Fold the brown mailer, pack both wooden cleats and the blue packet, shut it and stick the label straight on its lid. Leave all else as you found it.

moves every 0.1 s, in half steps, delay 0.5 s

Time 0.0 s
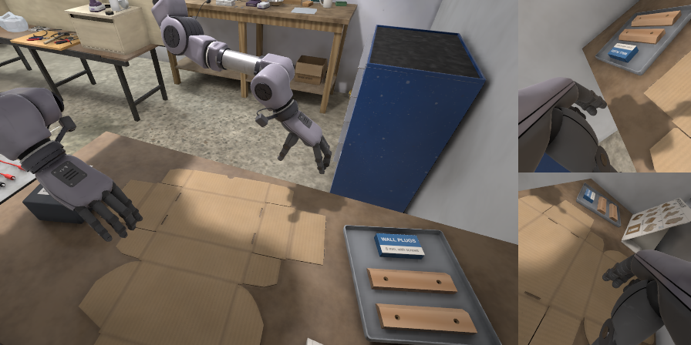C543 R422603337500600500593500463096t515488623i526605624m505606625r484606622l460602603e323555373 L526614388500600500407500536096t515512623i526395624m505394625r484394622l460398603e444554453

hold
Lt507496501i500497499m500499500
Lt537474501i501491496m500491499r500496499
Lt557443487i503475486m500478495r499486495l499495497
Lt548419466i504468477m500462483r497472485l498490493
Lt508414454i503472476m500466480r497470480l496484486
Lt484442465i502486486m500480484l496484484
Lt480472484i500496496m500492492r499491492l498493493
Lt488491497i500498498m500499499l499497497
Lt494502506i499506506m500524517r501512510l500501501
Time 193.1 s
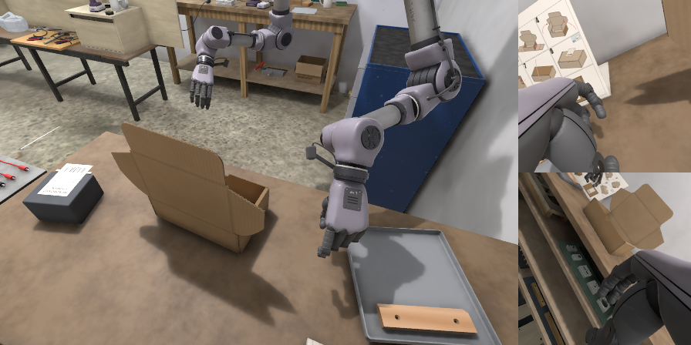C543 R447622483483594472514474404041t515519625i523575626m505575625r487575622l466575609e520582557 L533617328485599494511508599031t515486609i524422610m505456574r489460566l473462559e606566409

L592524442500488500500
L594526440497488500500
L584524445497490500500
L555516466
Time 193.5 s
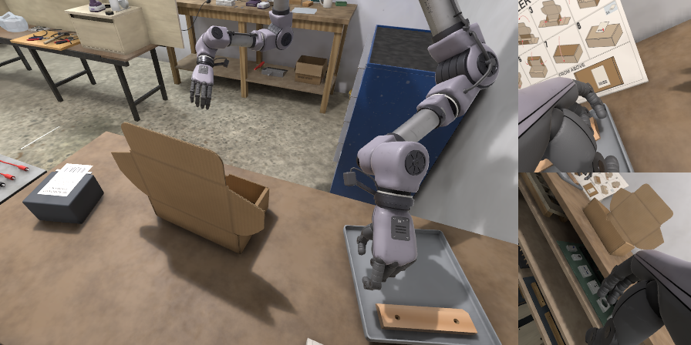C543 R446622483483594472514474404041t515519625i523575626m505575625r487575622l466575609e520582557 L552622315486599494504506600031t515486609i524422610m505456574r489460566l473462559e615556401

L520506488499496499500
hold
hold
hold
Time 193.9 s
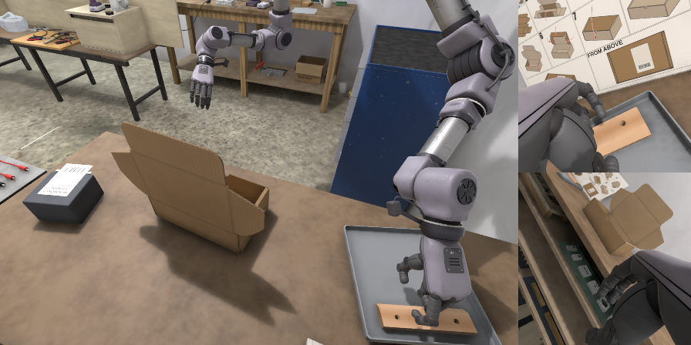C543 R446622483483594472514474404041t515519625i523575626m505575625r487575622l466575609e520582557 L572627303486599493496506600031t515486609i524422610m505456574r489460566l473462559e616552397

hold
L497500500
hold
hold
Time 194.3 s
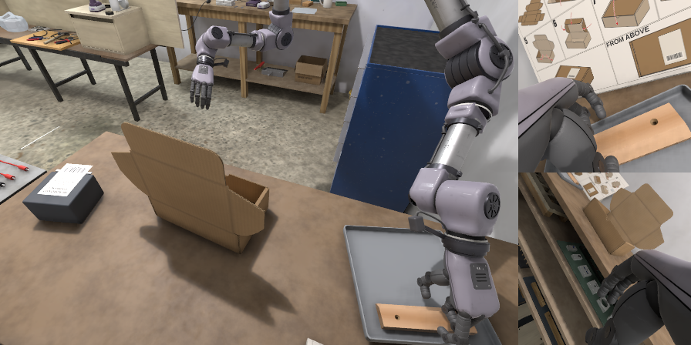C543 R446622483483594472514474404041t515519625i523575626m505575625r487575622l466575609e520582556 L579629298487599492493507600031t515486609i524422610m505456574r489460566l473462559e615552396

hold
L500512500
L500524500
L499528501
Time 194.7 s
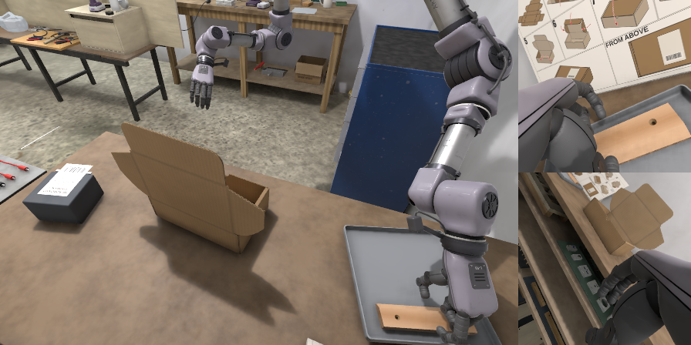C543 R446622483483594472514474404041t515519625i523575626m505575625r487575622l466575609e520582556 L579629298487599492493507599031t515486609i524422610m505456574r489460566l473462559e614552396

L500524503
L502516507
L502510513
L502508516
L500508514
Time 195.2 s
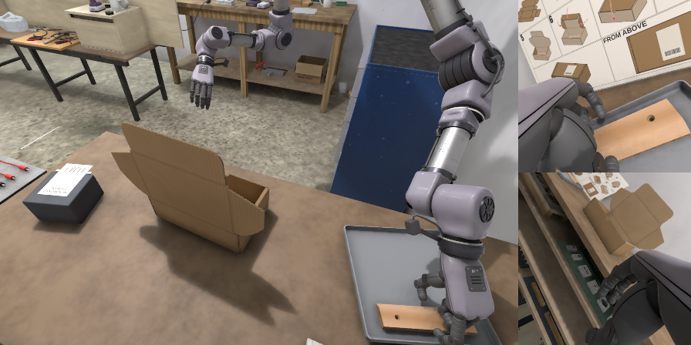C543 R446622483483594472514474404041t515519625i523575626m505575625r487575622l466575609e520582556 L579633298487599492493507600031t515486609i524422610m505456574r489460566l473462559e612554397

L500510508
L501512504
L500510503
Lt500498500i500502500
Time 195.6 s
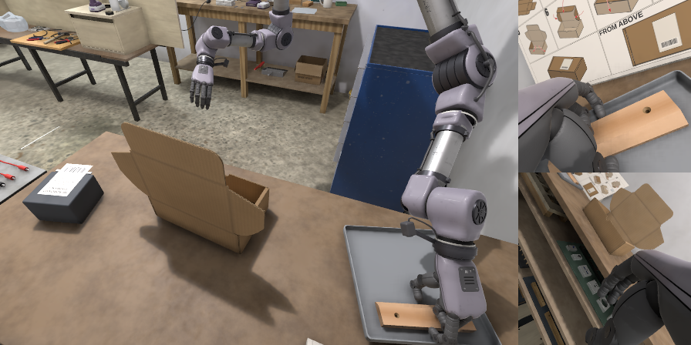C543 R446622483483594472514474404041t515519625i523575626m505575625r487575622l466575609e520582556 L579636300487599492493507599032t515486609i524422610m505456574r489460566l473462559e611556398

Lt500497500i500503500
L501510501t500492499i499507498m500500498r500500498l500500499
Lt501487498i499513495m500500497r500500497l500500497
Lt501485498i499513496m500500497r500500497
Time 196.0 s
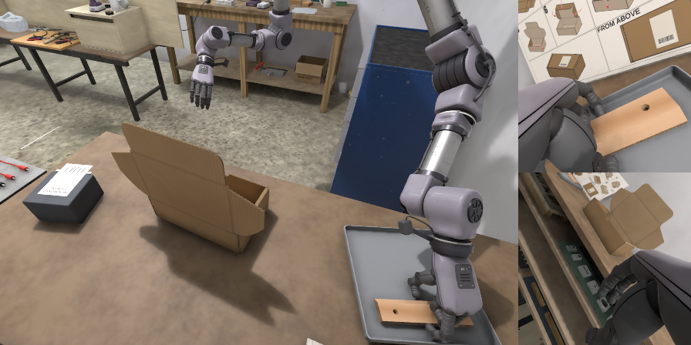C543 R446622483483594472514474404041t515519625i523575626m505575625r487575622l466575609e520582557 L579637301487599492493507600031t515485608i524422610m505456574r489460566l473462559e611557399

Lt500499501i500499501m500500502r500500502l500500502
Lt500497501i500501501
Lt501493500i500506499m500501500r500500501l500500501
Lt501488499i499512496m500500497r500500497l500500497
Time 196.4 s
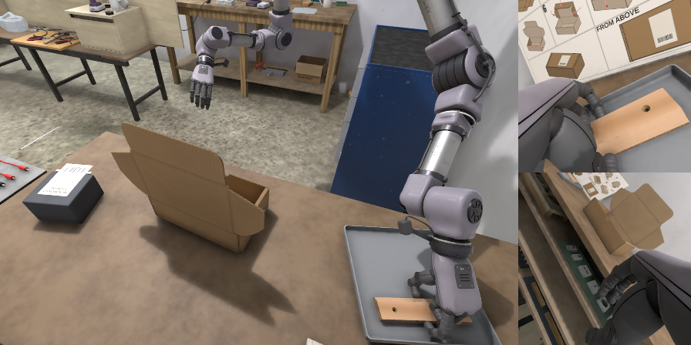C543 R446622483483594472514474404041t515519625i523575626m505575625r487575622l466575609e520582556 L579637302487599493493506600026t515482607i523427609m505456573r489460565l473462558e611557399

Lt501487498i499513495
Lt501485497i499514494m500500497r500500497
Lt502480496i499517493m500500497r500500497l500500498
Lm500500497l500500498
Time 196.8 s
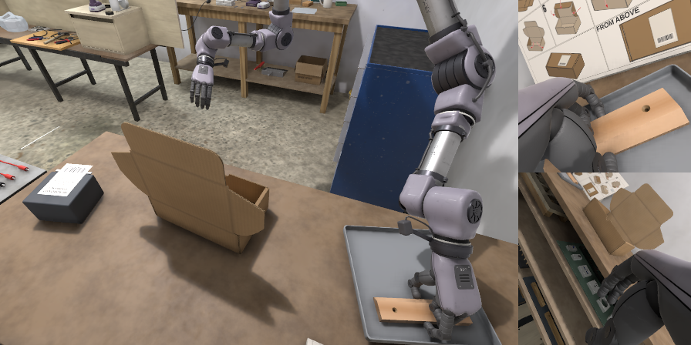C543 R446622483483594472514474404041t515519625i523575626m505575625r487575622l466575609e520582556 L579637301487599493493506600026t515482607i523426610m505456574r489460566l473462559e611557399

L503502503t502479495i498518493m500500497r500499497l500500498
L503496503m500500497r500499497l500499498
L501490501
L501486499t503480494i499517493m500500497r500499498l500499498
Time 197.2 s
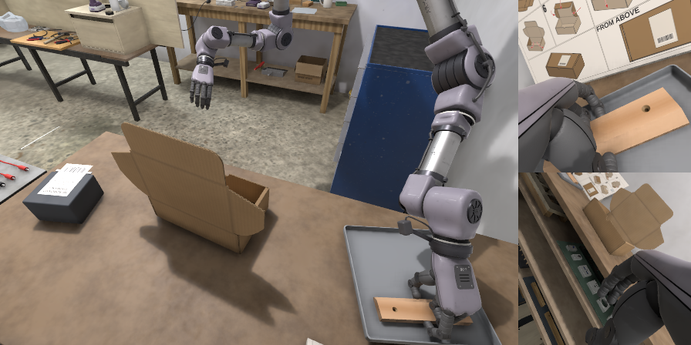C543 R446622483483594472514474404041t515519625i523575626m505575625r487575622l466575609e520582556 L579637301487599493493506600025t515482607i523428609m505456570r489460562l473462556e611557399

L500478497t504481494i499515494m500499498l500499498
L501472499t505482494i499514494m500499498r500499499
L500462500t505483495i499514495r500499499l500499499
L500458500t504484495i499513495
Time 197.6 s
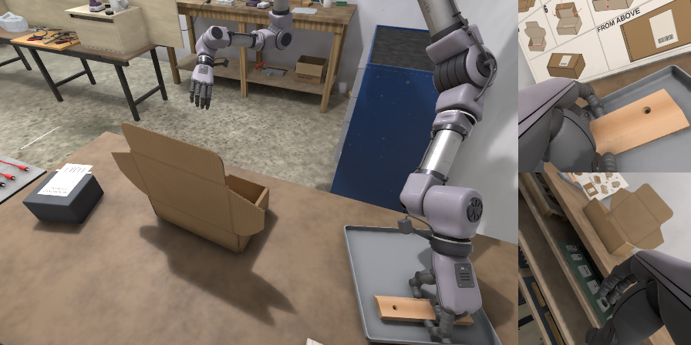C543 R446622483483594472514474404041t515519625i523575626m505575625r487575622l466575609e520582556 L579636302487599493493507600024t513481609i523428609m505456566r488459558l473462553e612557399

L499472499
Li499512496
L499500501t503485495
hold
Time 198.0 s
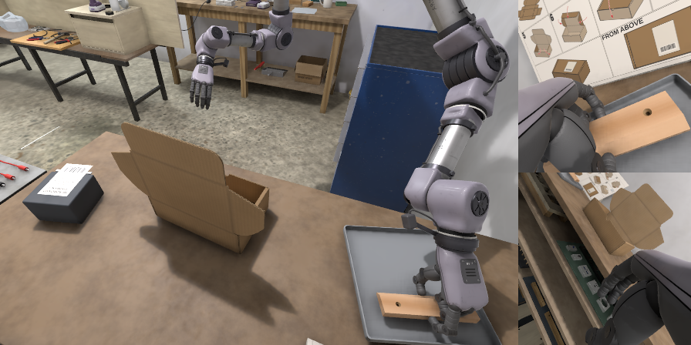C543 R446622483483594472514474404041t515519625i523575626m505575625r487575622l466575609e520582557 L579631302487599492493507599024t514481609i523428609m505455563r488458556l472460551e615553398

L494496503
L464486523500502500500
L429476548
L411472558501502501500t504486495i499511496
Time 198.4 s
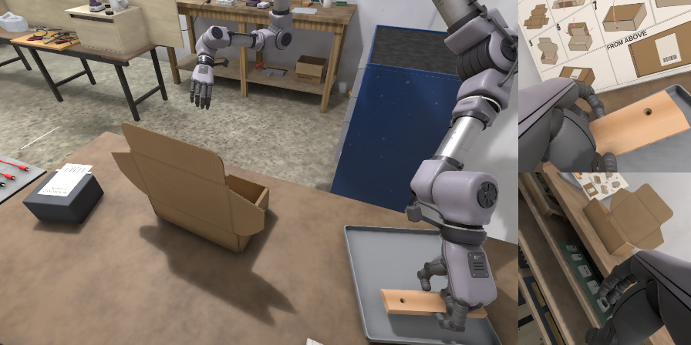C543 R446622483483594472514474404041t515519625i523575626m505575625r487575622l466575609e520582556 L579627302487599492493507599025t514481609i523428609m505455563r488457556l472460551e620548396

L406474560501504501500
L405476558501504501500
L404476560501506501500
L404478560503506503500
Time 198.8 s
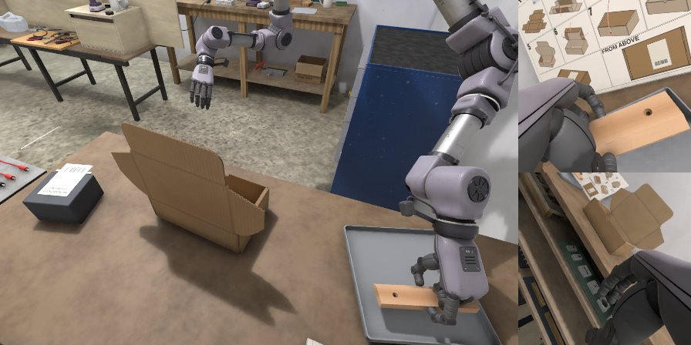C543 R447622483483594472514474404041t515519625i523575626m505575625r487575622l466575609e520582556 L574625305487599492494507600024t514481609i523428609m505455563r488457556l472460551e621548397

L404480557503506503500
L405484556500508503500
L405482556499510501500
L405480556500510500500
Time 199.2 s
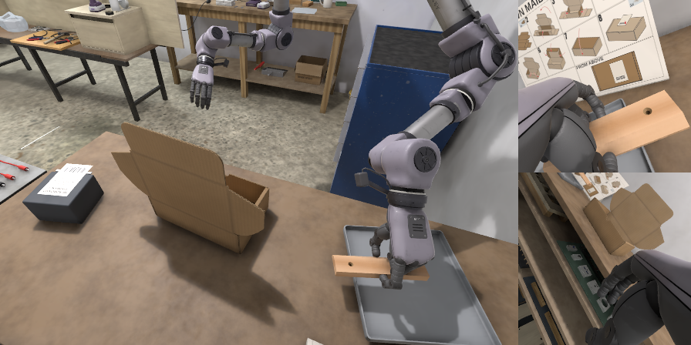C543 R446622483483594472514474404041t515519625i523575626m505575625r487575622l466575609e520582556 L555619317486599492495507600025t515481609i523428609m505455563r488457556l472460551e619552400

L402478556500512500500
L403476554500514500500
L406476554499514499500
L405478553499514499500
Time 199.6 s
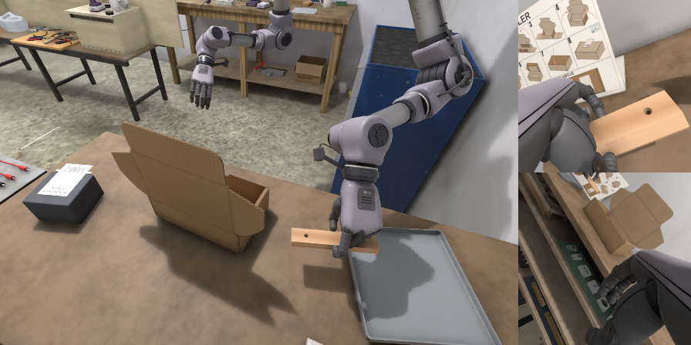C543 R446622483483594472514474404041t515519625i523575626m505575625r487575622l466575609e520582556 L534615330484599494501507600025t515481609i523428609m505455563r488457556l472460551e609565408

L401482554500514497500
L399488553501516499500
L401496549501516499500
L400510543501514499500
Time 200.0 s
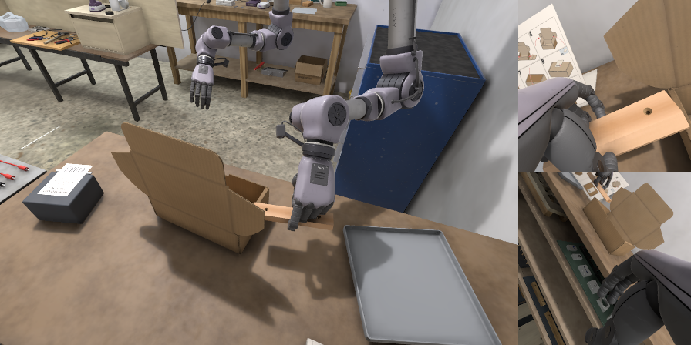C543 R446622483483594472514474404041t515519625i523575626m505575625r487575622l466575609e520582556 L514610342484599495510507599025t515481609i523428609m505455563r488457556l472460551e590576418

L398524540500514500500
L402540533499512501500
L413548527499510501500
L445532517500506503500
